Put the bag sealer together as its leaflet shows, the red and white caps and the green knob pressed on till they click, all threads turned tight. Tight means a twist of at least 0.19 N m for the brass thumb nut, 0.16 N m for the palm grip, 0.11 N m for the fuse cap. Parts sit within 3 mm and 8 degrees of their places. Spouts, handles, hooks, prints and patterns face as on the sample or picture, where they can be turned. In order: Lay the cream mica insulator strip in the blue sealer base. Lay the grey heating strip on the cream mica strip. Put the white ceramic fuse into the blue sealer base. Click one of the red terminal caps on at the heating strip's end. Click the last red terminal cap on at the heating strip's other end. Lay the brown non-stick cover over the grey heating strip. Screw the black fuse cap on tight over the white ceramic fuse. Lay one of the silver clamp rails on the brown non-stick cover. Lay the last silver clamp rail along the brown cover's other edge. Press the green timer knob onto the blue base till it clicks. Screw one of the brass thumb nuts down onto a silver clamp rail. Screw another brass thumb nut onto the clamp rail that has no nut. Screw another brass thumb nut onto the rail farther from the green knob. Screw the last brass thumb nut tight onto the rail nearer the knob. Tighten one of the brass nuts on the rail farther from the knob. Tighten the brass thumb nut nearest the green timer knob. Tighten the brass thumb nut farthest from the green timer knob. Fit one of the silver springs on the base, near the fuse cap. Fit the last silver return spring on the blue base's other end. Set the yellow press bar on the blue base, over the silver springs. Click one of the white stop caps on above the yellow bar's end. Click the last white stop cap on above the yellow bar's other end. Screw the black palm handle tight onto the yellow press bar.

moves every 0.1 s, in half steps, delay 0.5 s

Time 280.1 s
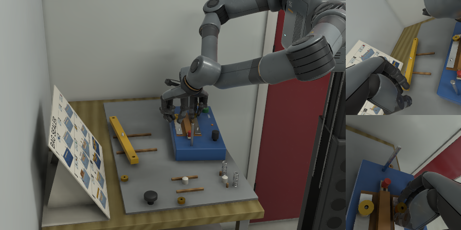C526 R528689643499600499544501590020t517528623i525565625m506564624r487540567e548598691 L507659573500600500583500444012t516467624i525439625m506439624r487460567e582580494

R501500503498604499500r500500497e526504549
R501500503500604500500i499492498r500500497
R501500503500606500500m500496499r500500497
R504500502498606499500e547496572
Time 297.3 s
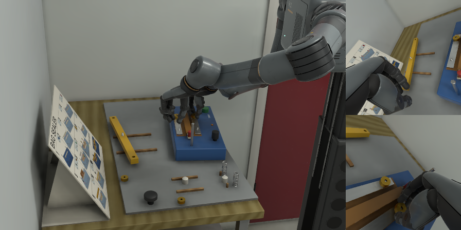C526 R528688642500600499444501583016t517530623i525564624m506562624r486542556e613650678 L507659573500600500583500444012t516467624i525439625m506439624r487460567e582580494

hold
R500494500502496501500t501505499i500497499m500498499
R500492500502486501500t500501500i500499500m500499500
R497492501500448500500t500499500i500501500m500501500e507488562
R499496502498412499500t500498500i500502500m500502500e513474607
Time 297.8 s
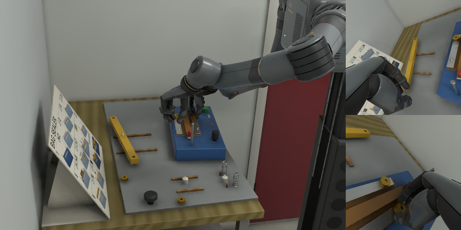C526 R528688642500600499444501583017t517530624i525564625m506563624r486542556e613650678 L507659573500600500583500444012t516467624i525439625m506439624r487460567e582580494

R503502503500396500500t500497500i500504500m500503500
R503502503500392500500t500497500i500504500m500504500
R502502501499390497500t500497500e487430621
R501500498498390499500r500499504
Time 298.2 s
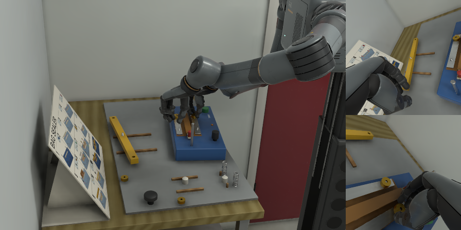C526 R527687642499600500436500577017t517530624i525564624m506563624r486542556e613650679 L507659573500600500583500444012t516467624i525439625m506439624r487460567e582580494

R502500501498390499500m500501501r500499505
R502500501498392499500m500501501r500500506e423392588
R499498502498400499500r500499506
R498498504499410497500r500499505
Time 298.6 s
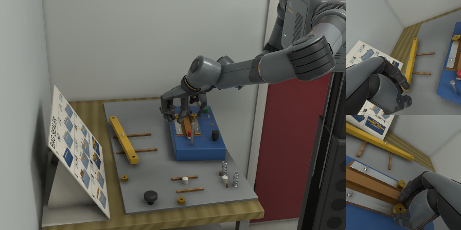C526 R528687643500600500400500509024t517527624i525568625m506566624r486542556e615642703 L507659573500600500583500444012t516467624i525439625m506439624r487460567e582580494

R498500504499416497500
R496500505499418497500
R496498505499420497500r500500501
R499498502499416497500e439482470
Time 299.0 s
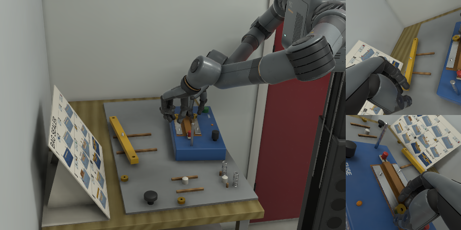C526 R528687642500600501426500433026t517525624i525568625m506568625r487542562e604622725 L507659573500600500583500444012t516467624i525439625m506439624r487460567e582580494

R501498498499408497500
R501498498499400497500
R499498497499396497500
R499498497499392497500
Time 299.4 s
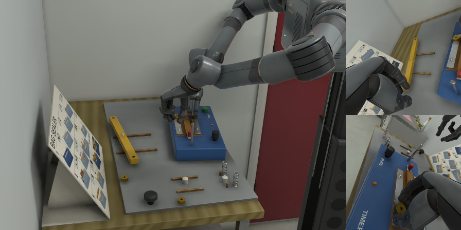C526 R528687643499600501480501402026t517525624i525568625m506568625r487541566e583602730 L507659573500600500583500444012t516467624i525439625m506439624r487460567e582580494

R499498497501390498500e437508425
R501500498501390498500
R500500500501390498500
R500500500503392499500e458496433
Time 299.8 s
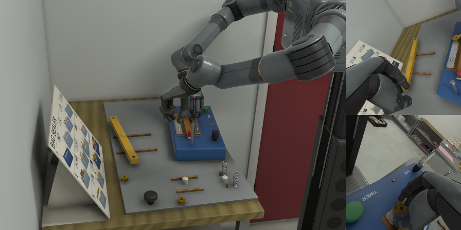C526 R528687643499600501549501413027t517525624i525568625m506568625r487541567e571601722 L507659573500600500583500444012t516467624i525439625m506439624r487460567e582580494

R499502497503390499500
R499502497502390501500
R500502500502392501500e479484464
R502500501503416499500
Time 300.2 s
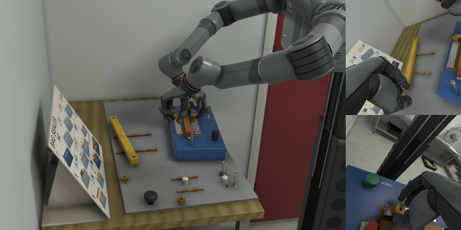C526 R528688643499600499597501477027t517525624i525568625m506568625r487541567e558604707 L507659573500600500583500444012t516467624i525439625m506439624r487460567e582580494

R501500498501458498500
R500502500
hold
hold
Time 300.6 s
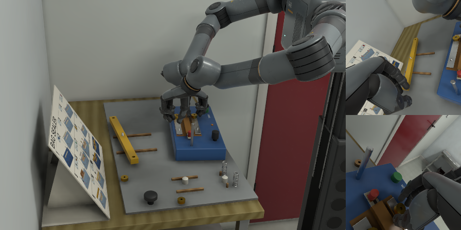C526 R528688643499600499583501556026t517525624i525568625m506568625r487541567e551603695 L507659573500600500583500444012t516467624i525439625m506439624r487460567e582580494

hold
hold
hold
hold
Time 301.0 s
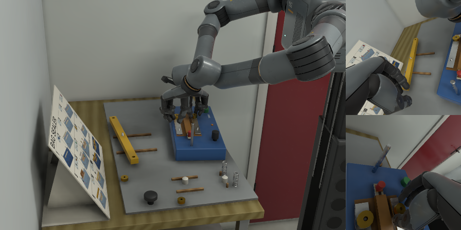C526 R528688643500600499564500577026t517525624i525568625m506568625r487541567e549601692 L507659573500600500583500444012t516467624i525439625m506439624r487460567e582580494

R500502500501502503500t499505500i500495500m500495500
hold
R502500501500504500500t500505500i500495500m500495500
R502500501500514500500t500502499i500500499m500500499
R502500501500550500500t501507498i500499499m500498499r500500498
R502500501500588500500t501512497i500497499m500496498r500500497
